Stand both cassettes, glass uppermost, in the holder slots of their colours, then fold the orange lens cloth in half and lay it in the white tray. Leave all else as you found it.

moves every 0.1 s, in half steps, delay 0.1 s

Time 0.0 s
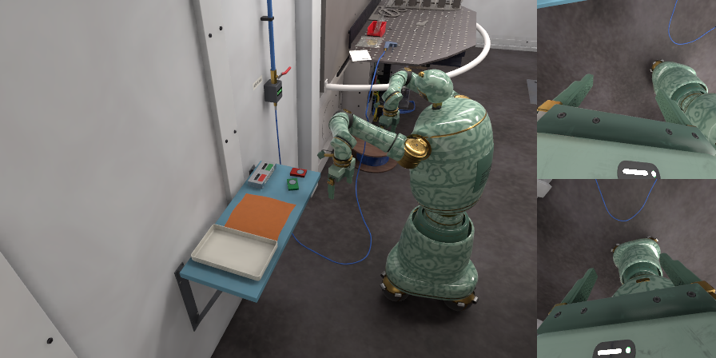C539 R632773668501600500568500573110e664724732 L558752549500600500568500573110e568715619

hold
R501494498e506484501 L503494499
R503480499e514456493 L503482497e504484495
R503462497502500501500e523432488 L503464497502500501500e510472493
R503450497e528422486 L503450497e514460493
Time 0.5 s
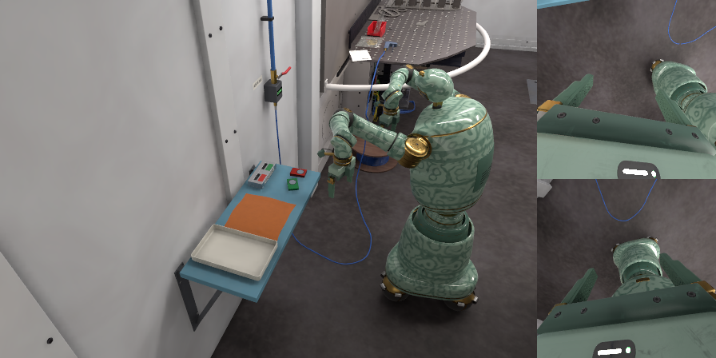C539 R633769668501600500568499573110e666716731 L558748549500600500568500573110e569712618

R503442497e531418485 L503442497e518452493
R503446499e528426486 L503448499e517454496
R500454500e523436486 L500454500e514458497
R500456500e521442487 L499456502e514460497
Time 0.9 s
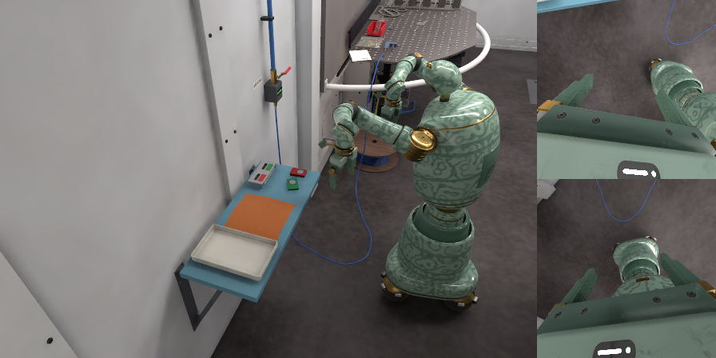C539 R633759667501600501568499573110e671703728 L559738549500600501568499573110e572704617

R500460500e518448488 L500460500e512464499
R499462502e517450490 L500462500e512468499
R499466502e516452489 L499466502e510472498
R500476500e512460492 L499476502e508480501
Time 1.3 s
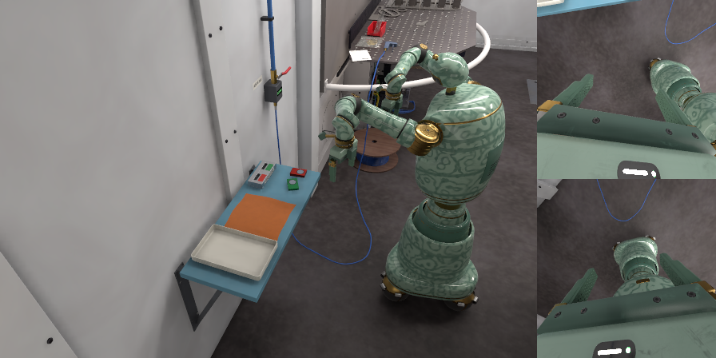C539 R633750667501600500568499573110e675691726 L559730549500600500568500573110e575696616

R499492502498500499500e506480496 L499490502498500499500
hold
hold
hold
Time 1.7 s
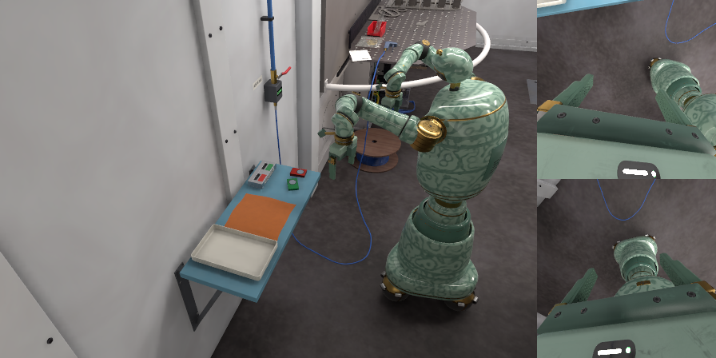C539 R632749668501600500568499573110e676686725 L558728549501600500568500573110e576694616

hold
hold
B500503500
L500500500 B501507500
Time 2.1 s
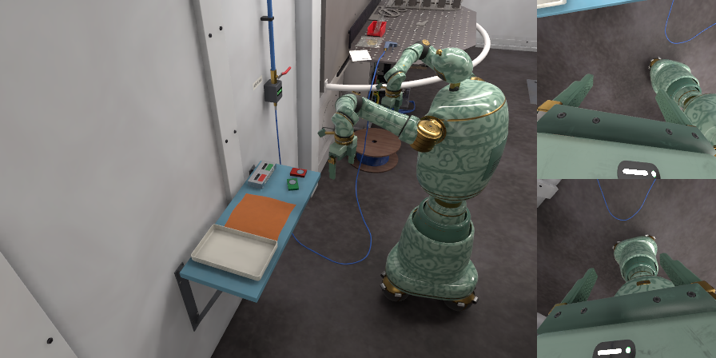C539 R632749668501600500568500573110e676686724 L558728549500600500568500573110e575694616

B501511500
B501515501
B501520501
B502524501
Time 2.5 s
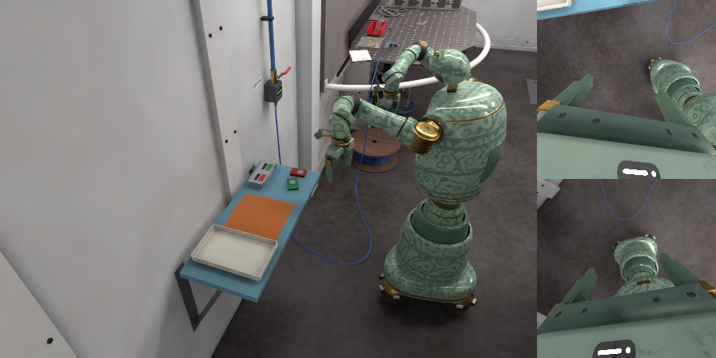C539 R628749664501600500568500573110e673686722 L554728545500600500568500573110e572694613

B502528501
B503531501
B503535501
B503539501
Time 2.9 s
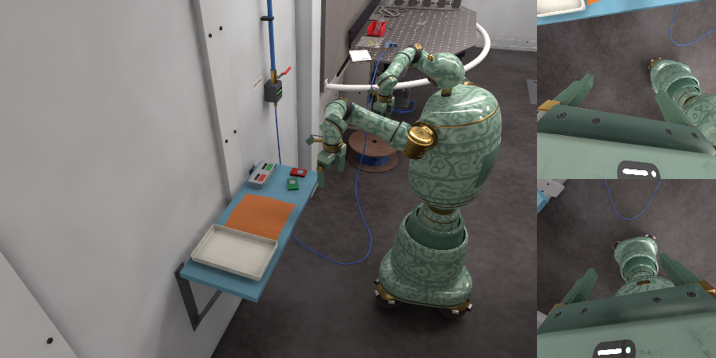C539 R619749656501600500568500573110e664686714 L545728537500600500568500574110e564694605

B503543501
B504546501
B504549501
B504551502
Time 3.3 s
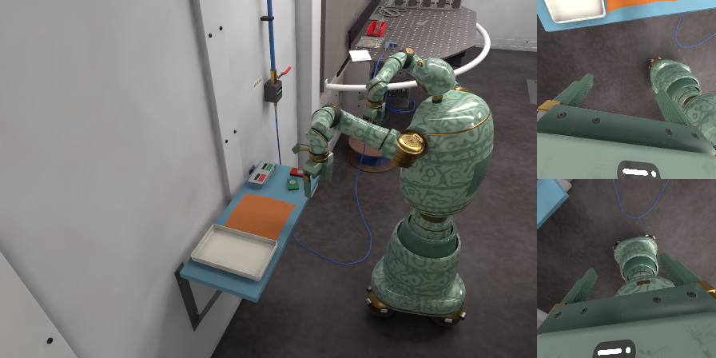C539 R605749643501600500568500574110e651686702 L532728524500600500568500574110e551694592

B504554502
B504556502
B504558502
B505559502
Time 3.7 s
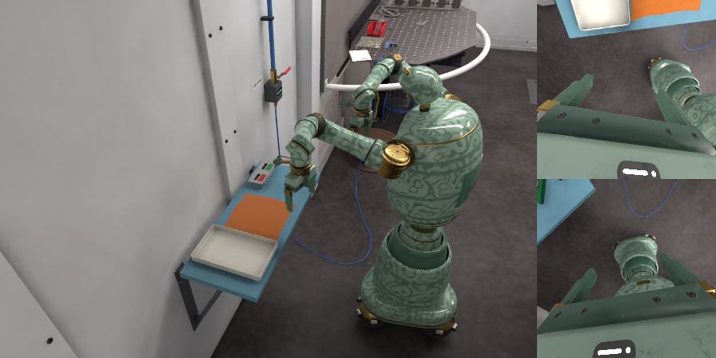C539 R588749626501600500567500574110e634686686 L515728507501600500567500574110e534694576

B505560501
B505562501
B505563502
B505563502
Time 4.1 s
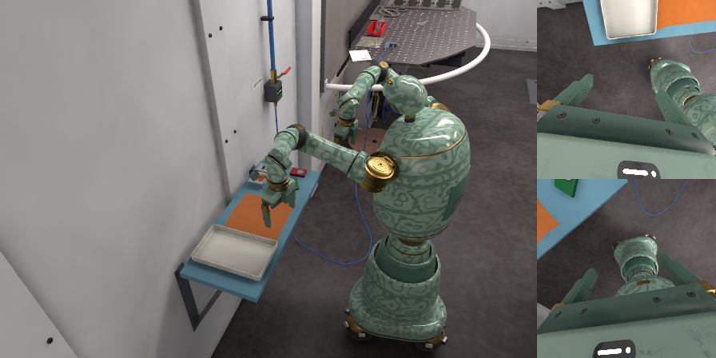C539 R569749608501600500567500574110e614686668 L497728489501600500567500574110e515694558

B505564502
B505563502
B504563502
B504562502
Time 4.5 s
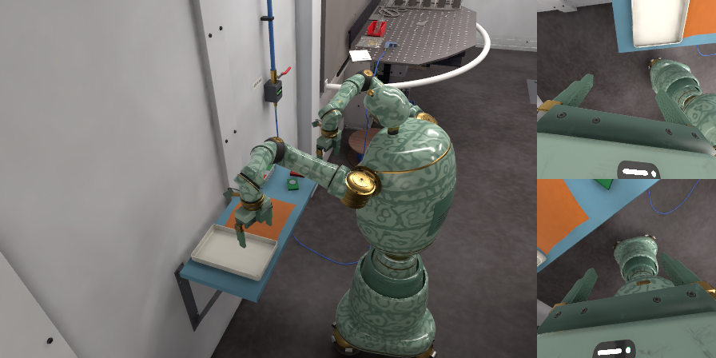C539 R546749587501600500566500575110e589686645 L475728467501600500566500575110e491694534

B505561502
B505560502
R500500500 B505558502
B504556502
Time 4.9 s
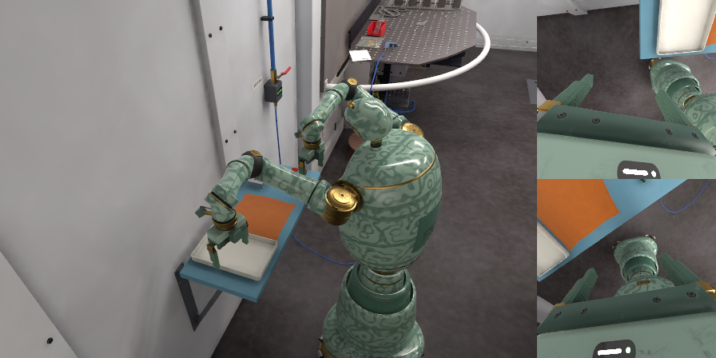C539 R530749571501600500566499575110e574686631 L459728450501600500566500575110e477694520

B504554501
B504551501
B504549502
B504546502
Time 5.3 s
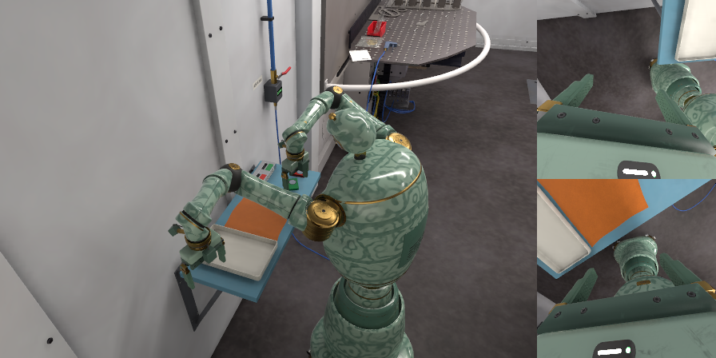C539 R513749555501600500566499575110e557686615 L443728434501600500566500576110e460694503

B503543501
B503539501
B503536501
B503532501
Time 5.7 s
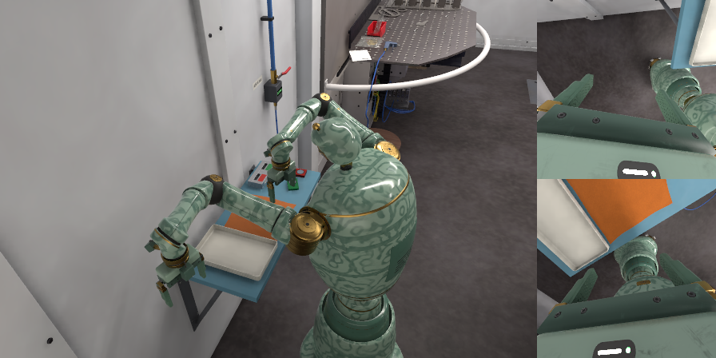C539 R501749542501600500565499576110e544686602 L431728421501600500565500576110e447694490

B502528501
B502524501
B501520500
B501516500
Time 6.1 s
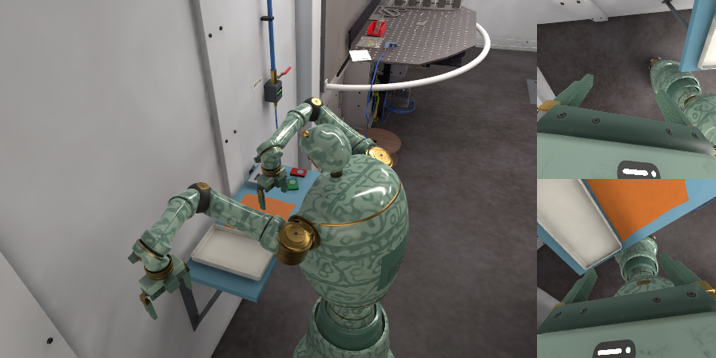C539 R492749534501600500565499576110e535686593 L423728412501600500565500576110e438694481

B501512500
B501507501
hold
hold
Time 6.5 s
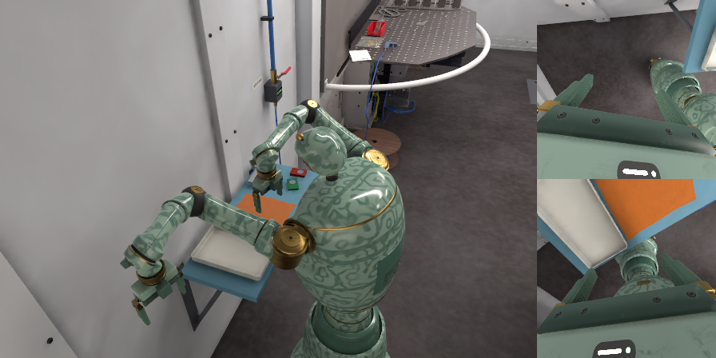C539 R489749530501600500565499576110e531686589 L420728409501600500565500576110e435694477

hold
hold
hold
R504502511502508496500
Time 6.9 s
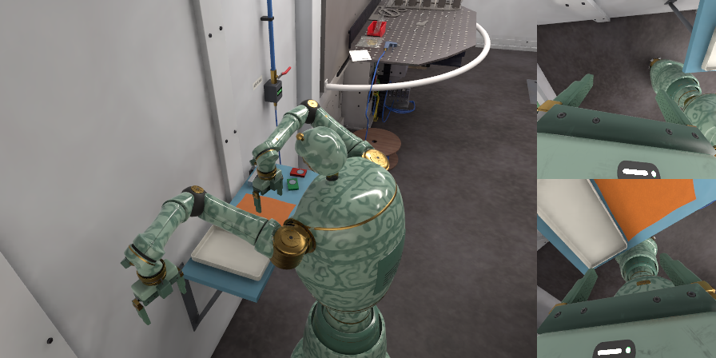C539 R489749531501600500565499576110e531686589 L420728409501600500565500576110e435694477

R508508521503520493492
R512514538505536489500
R517518551509548484494
R521522562511556481500
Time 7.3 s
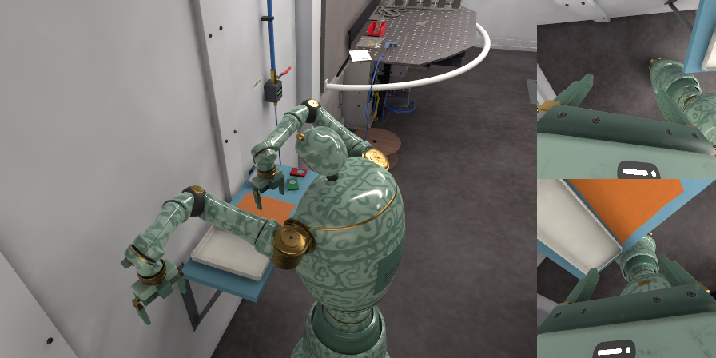C539 R491751537508600502578493562096e532687591 L420728409501600500565500576110e435694477

R522522564511560481494
R522522564511562481500
R521522562510562478494
R521524562510562478500
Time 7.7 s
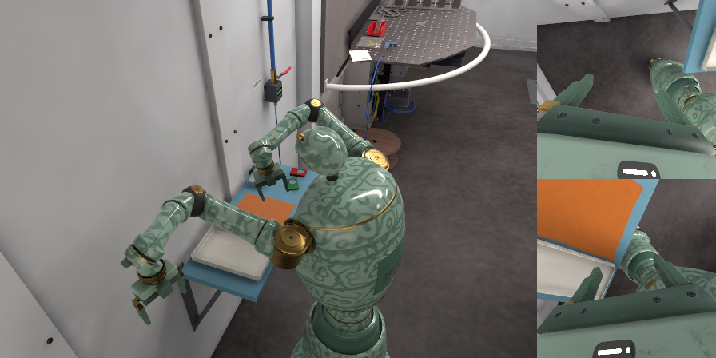C539 R495756550523597502595477522084e535689595 L420728409501600500565500576110e435694477

R521522562511560479493
R521522562511560479500
R519522561511560479494
R519522561511560481500
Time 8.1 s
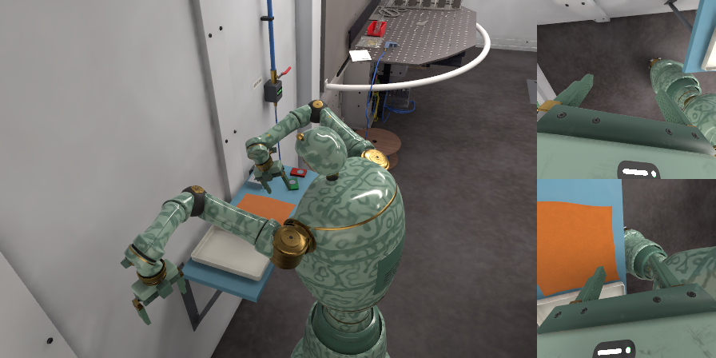C539 R500761563539592495589461477071e539693600 L420728409501600500565500576110e435694477

R520522559511560481497
R520522559511562479500
R516520557511560479500
R516520557511560481500
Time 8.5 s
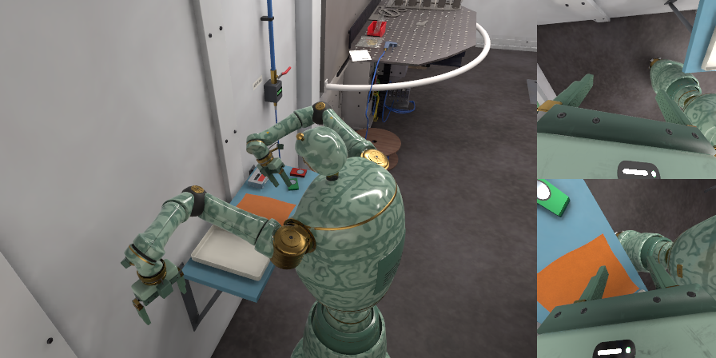C539 R504766576548586483562453438068e544697605 L420728409501600500565500576110e435694477

R516520557511560481500
R516520557511562481500
R515520557509560480500
R515520557510560478500
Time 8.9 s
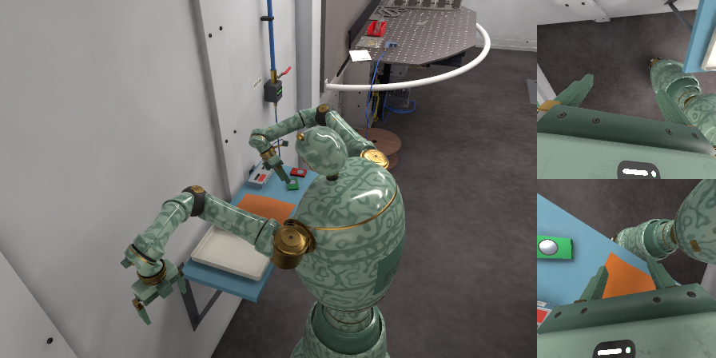C539 R507770588549581467521452415068e548702609 L420728409501600500565500576110e435694477

R515520557511560479500
R513520556511560481500
R512522558511560481500
R512522558511560479500
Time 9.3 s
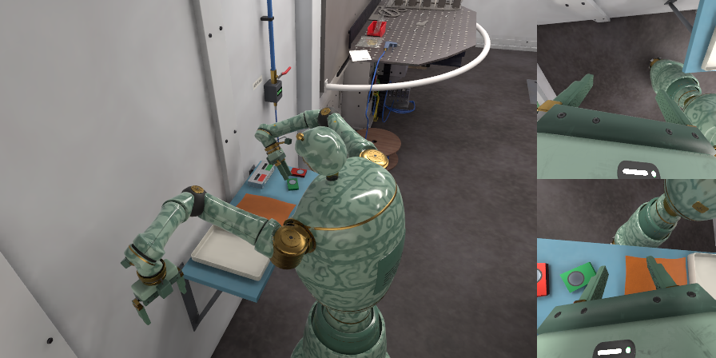C539 R509774600543577452474459412068e552708612 L420728409501600500565500576110e435694477

R512522558511562479500
R510520557511562481500
R510522557511560481500
R510524557511558481500
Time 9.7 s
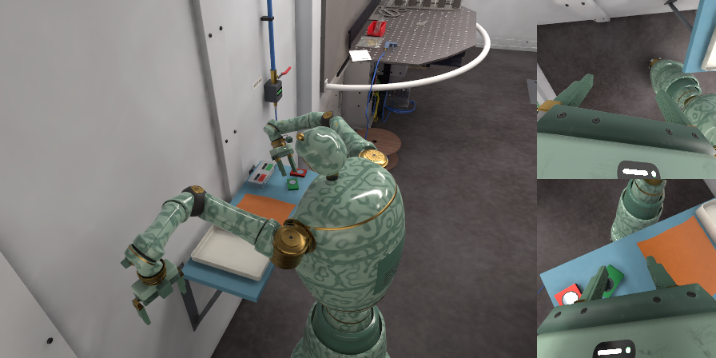C539 R512780614528575440428475435068e556715614 L420728409501600500565500576110e435694477

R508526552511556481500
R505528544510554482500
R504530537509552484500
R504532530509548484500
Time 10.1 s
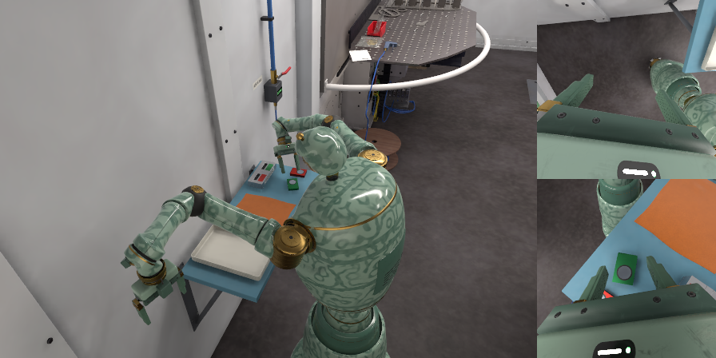C539 R513785623515576437408489464068e558719614 L420728409501600500565500576110e435694477

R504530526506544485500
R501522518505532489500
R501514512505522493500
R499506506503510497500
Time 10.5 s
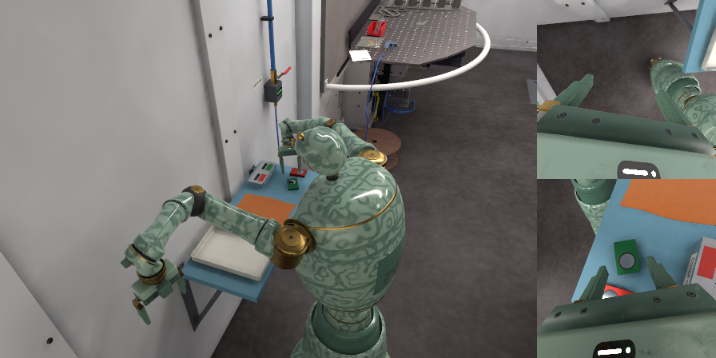C539 R513791628505578438400499491068e560723615 L420728409501600500565500576110e435694477

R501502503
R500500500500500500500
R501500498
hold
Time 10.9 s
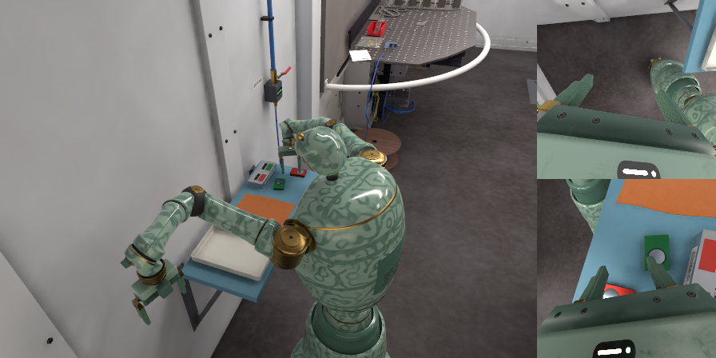C539 R513792629504579438400500494068e560724615 L420728409501600500565500576110e435694477

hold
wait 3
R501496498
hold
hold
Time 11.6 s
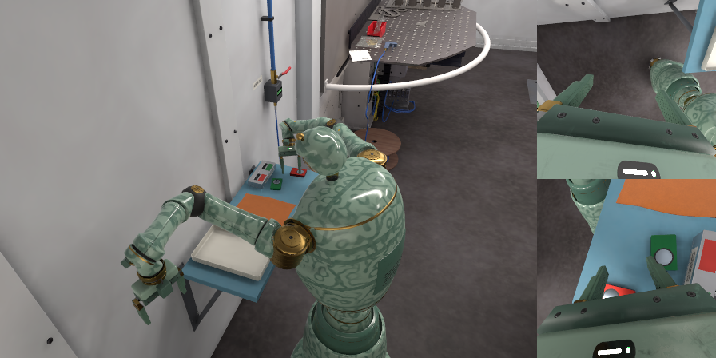C539 R513791628504579438400500494068e561724615 L420728409501600500565500576110e435694477

hold
R482500496500506500490
R461500494500514500500
R436498492500522500500
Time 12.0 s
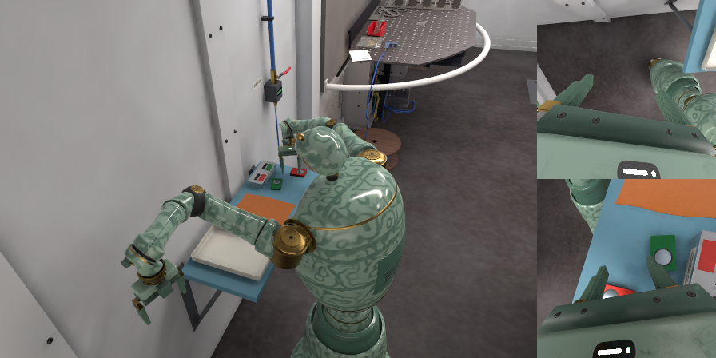C539 R512791628503579438400500496058e560724615 L420728409501600500565500576110e435694477

R422500490500526500500
R432514486500522500500
R454528484502516501500
R479538489
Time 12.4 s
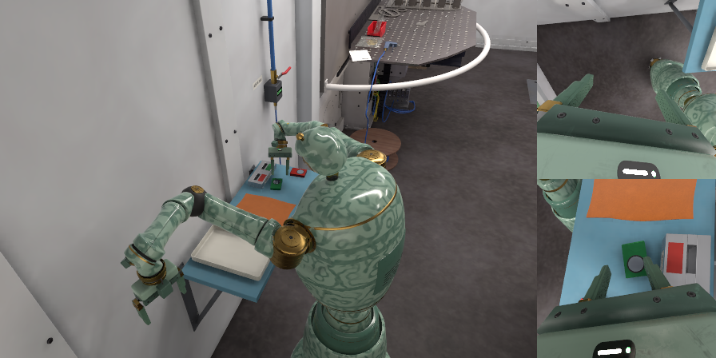C539 R497793625493579439401501513058e550729611 L420728409501600500565500576110e435694477

R494538493
R501532494
R500522496
R501512498
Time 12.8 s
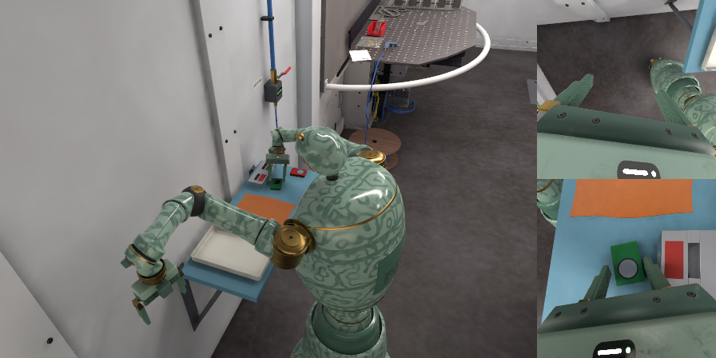C539 R495800624491579439401500515058e549732610 L420728409501600500565500576110e435694477

R500502500
hold
hold
R500498500500500500460
R500500500500500500460
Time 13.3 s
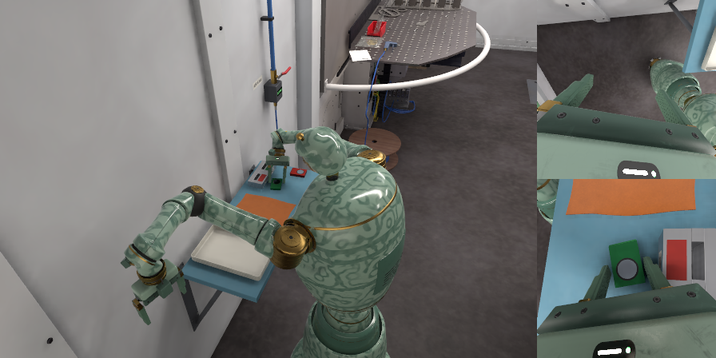C539 R495802624491579440401500515058e549733609 L420728409501600500565500576110e435694477

R503500499500500500460
R503500499500500500490
R500494500500500500490
R500484500501498503490
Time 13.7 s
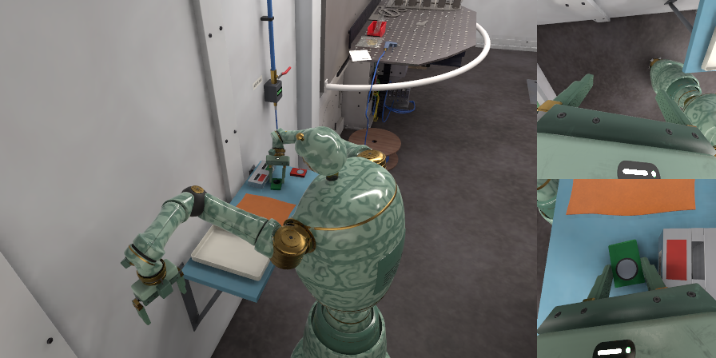C539 R495802624491579440401500515049e549733609 L420728409501600500565500576110e435694477

R497468503508492506500
R496452509519486511500
R496440514530480517500
R494434519538474523500
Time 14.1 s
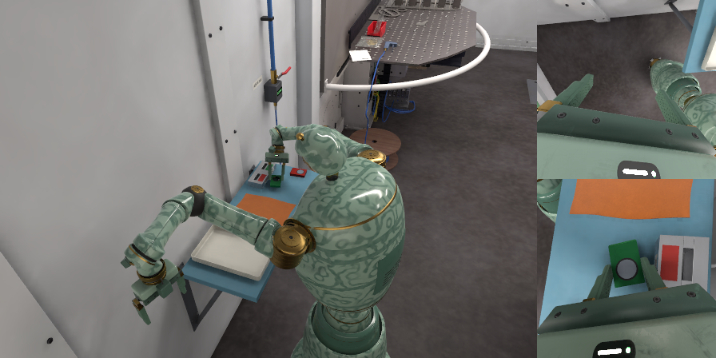C539 R494796625491583445401495509049e553728612 L420728409501600500565500576110e435694477

R492436523543470526500
R490444524546468524500
R488458527546468524500
R486474533545470526500
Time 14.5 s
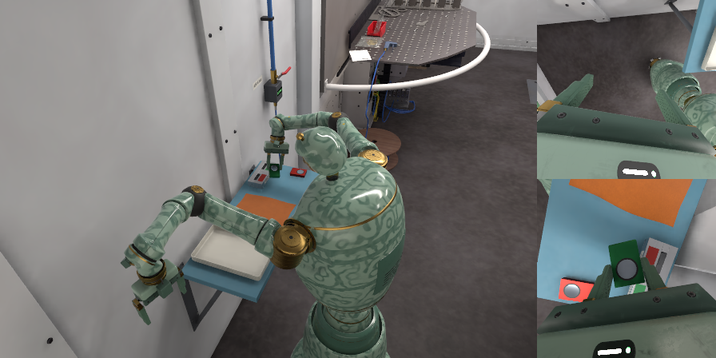C539 R492782630483595473405477480049e567714617 L420728409501600500565500576110e435694477

R486488537545470526500
R488494538545468526500e533490505
R486496537546468524500e533494504
R485494539546470524500
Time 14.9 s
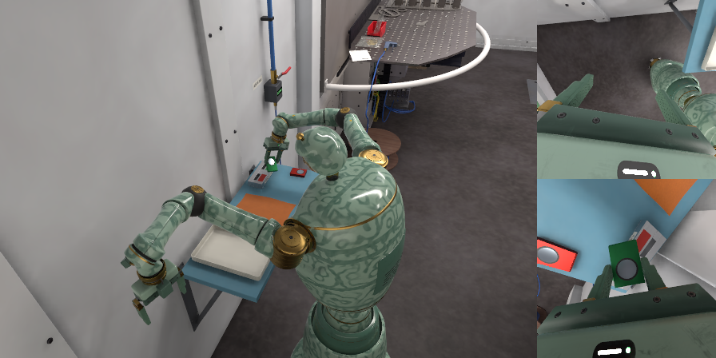C539 R489780637470595496416472454049e573712618 L420728409501600500565500576110e435694477

R485496539545470526500
R486496537545468526500
R485496535545470526500
R483498530543472526500
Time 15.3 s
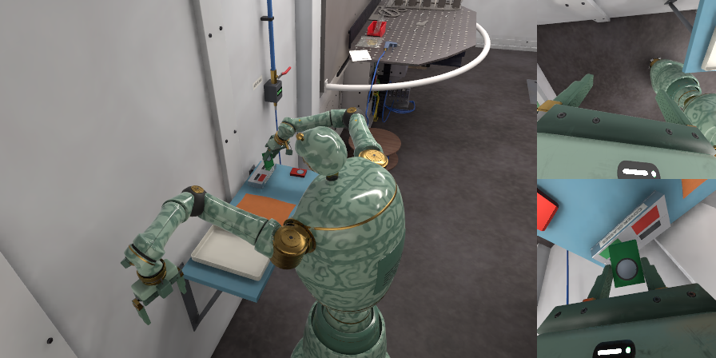C539 R486779645452586517435478427049e580714618 L420728409501600500565500576110e435694477

R483502523541472522500
R486508518537474520500
R490508513530480517500
R494508508521488511500
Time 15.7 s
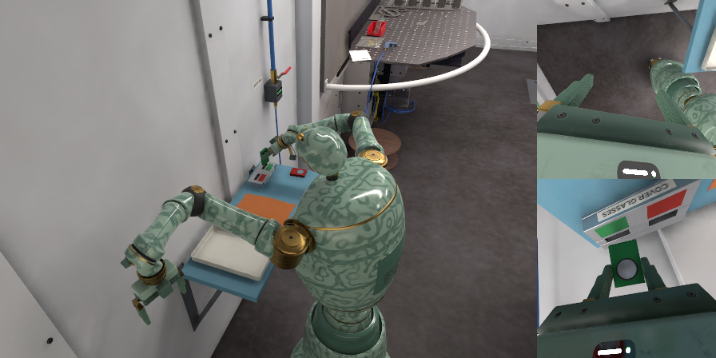C539 R482780650433569528455493411049e585719618 L420728409501600500565500576110e435694477

R496504505512492507500
hold
R502500501502500501500
hold
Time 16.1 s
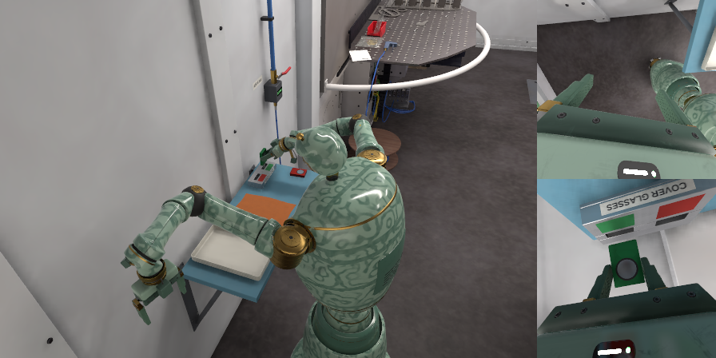C539 R480781651427562530461499408049e586722618 L420728409501600500565500576110e435694477

R501498498
hold
hold
R501502498
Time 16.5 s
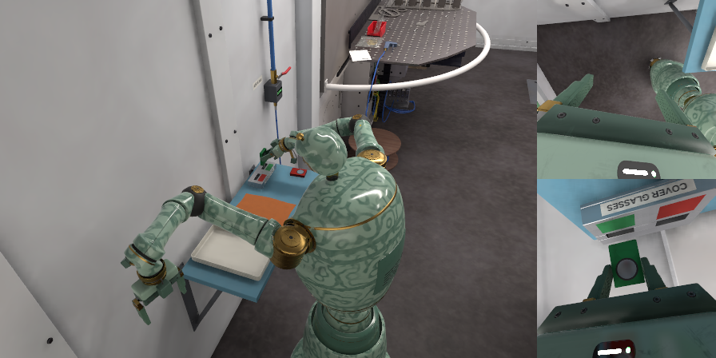C539 R480781651427562531461500408049e587722618 L420728409501600500565500576110e435694477

R501506498
R502510501
R502510501500498500500
R501510498
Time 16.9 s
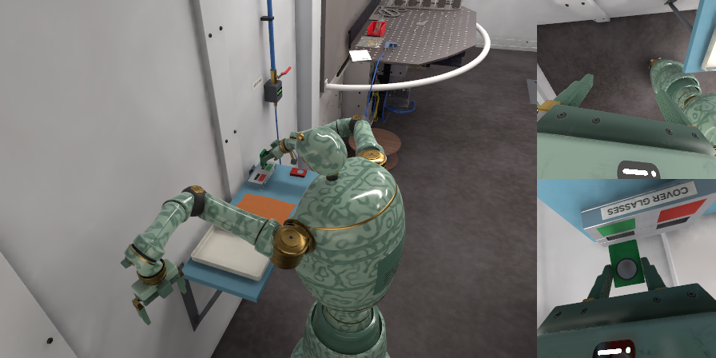C539 R480783651427562530461500408049e586723618 L420728409501600500565500576110e435694477

R501510498
R503510499
R502510501
R502510501
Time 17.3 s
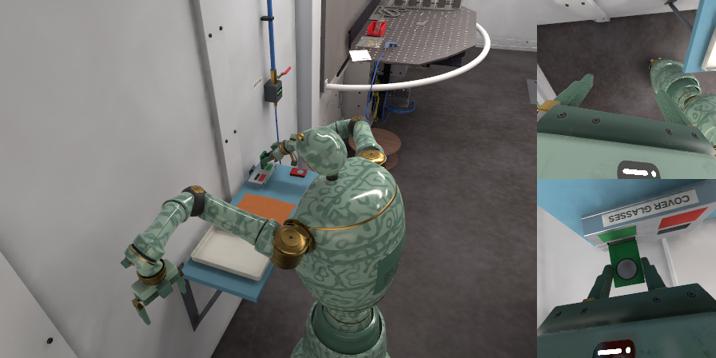C539 R481785651427562530462500408049e586724618 L420728409501600500565500576110e435694477

R501510498
R501510498
R501510498
R500508500
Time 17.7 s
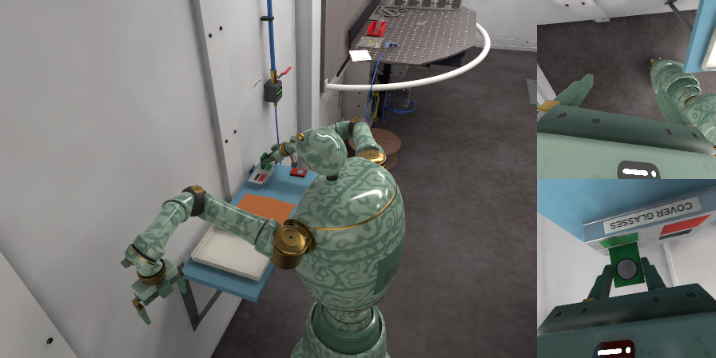C539 R481788651427562530462500408049e586726618 L420728409501600500565500576110e435694477

R500510500
R501510498
R501510498
R501510498
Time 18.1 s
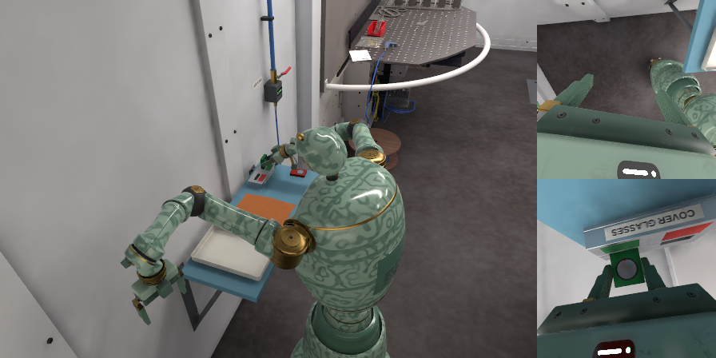C539 R481790651427562530462500408049e585727618 L420728409501600500565500576110e435694477

R501510498
R501510498499498502500
R501506498
hold
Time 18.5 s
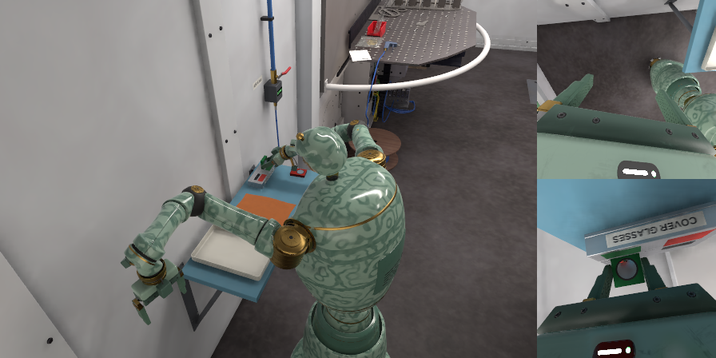C539 R481792651427561529462499407049e585729618 L420728409501600500565500576110e435694477

hold
R501502498498500499517
hold
R500500500
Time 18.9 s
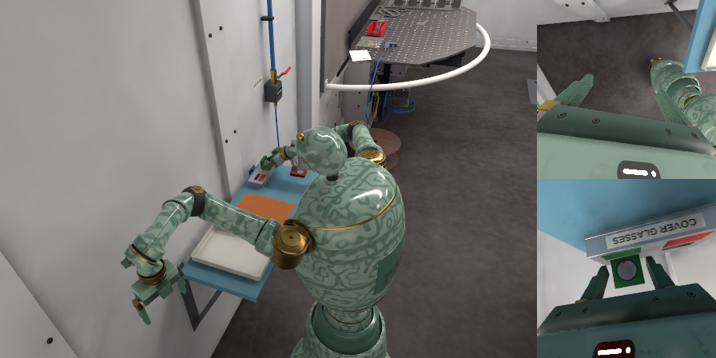C539 R481793651427561529462499407066e585729618 L420728409501600500565500576110e435694477

R504492500e502488501
R508480497e508482501
R515462496e519476502
R526450492501500498500e535470500
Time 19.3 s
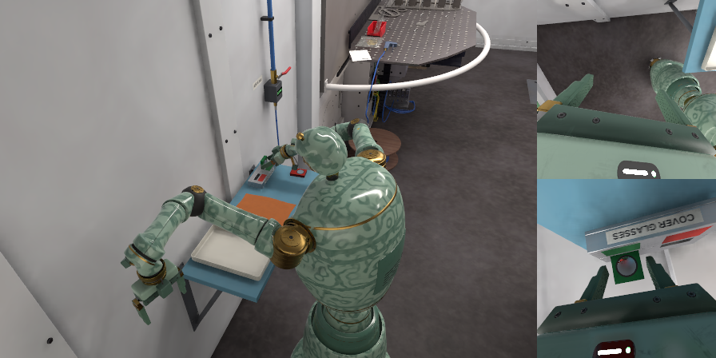C539 R482790650427561529462499407066e585727618 L420728409501600500565500576110e435694477

R544452489e546468498
R562466483499498497503e564474493
R580484482496496494500
R591496481497496492500
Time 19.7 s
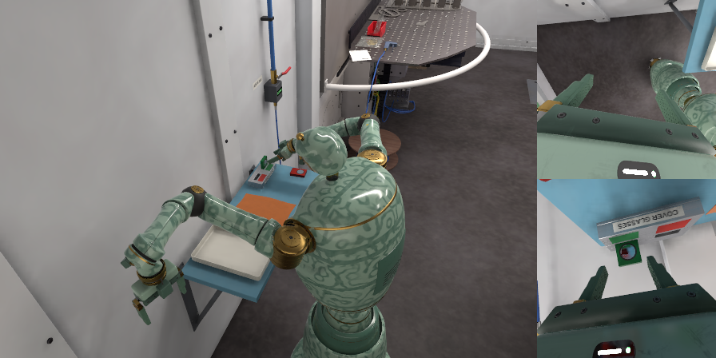C539 R492782648427563529463500407069e596721617 L420728409501600500565500576110e435694477

R598504480497496492500
R601508479497496492500
R596510481497496492500
R589516482497496492500
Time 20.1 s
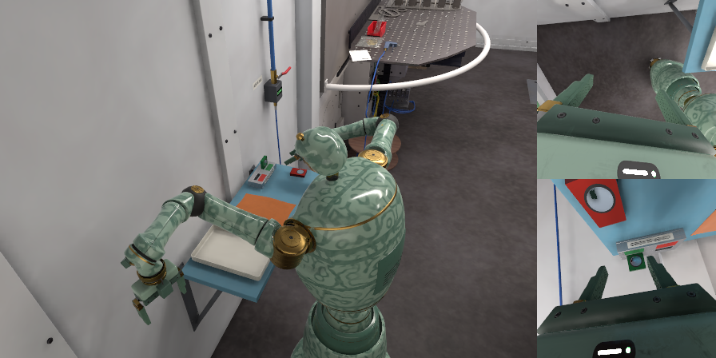C539 R512782644430567526465500406069e614720612 L420728409501600500565500576110e435694477

R574526485497496492500
R555538489
R534540493498498495500
R519532497
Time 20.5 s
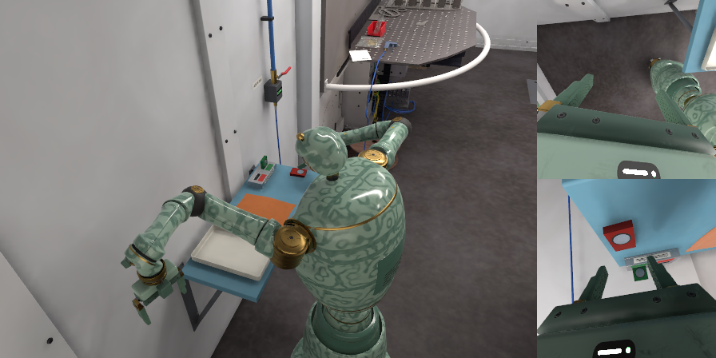C539 R526788641433570523467500406069e625721605 L420728409501600500565500576110e435694477

R510520498
hold
hold
R500500500
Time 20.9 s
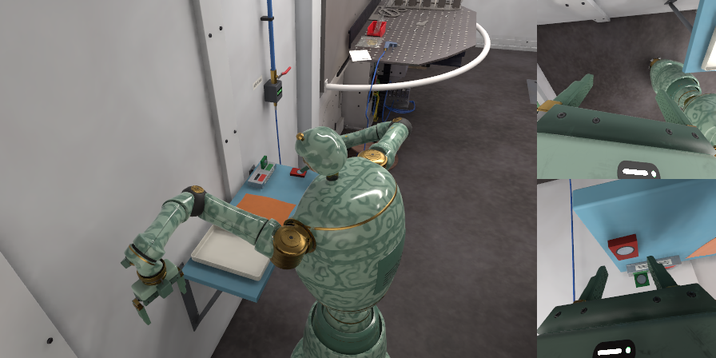C539 R528792641434571523468500405069e626721605 L420728409501600500565500576110e435694477

R496512500
R491526500502498501500
R490538502
R491544500
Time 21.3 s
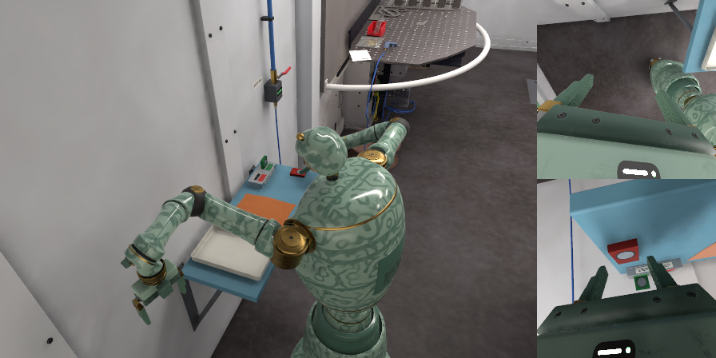C539 R526796641433571522468500405069e624722606 L420728409501600500565500576110e435694477

R496538500
R498524499
R500512500
hold
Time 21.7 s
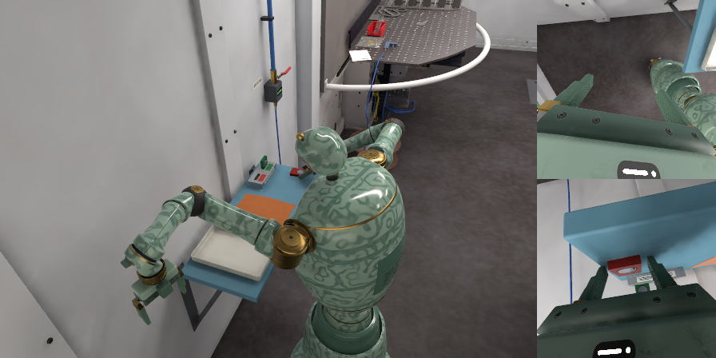C539 R526802641433571522468500405069e620723609 L420728409501600500565500576110e435694477

hold
hold
R500504500501500498460
R500504500501500498460
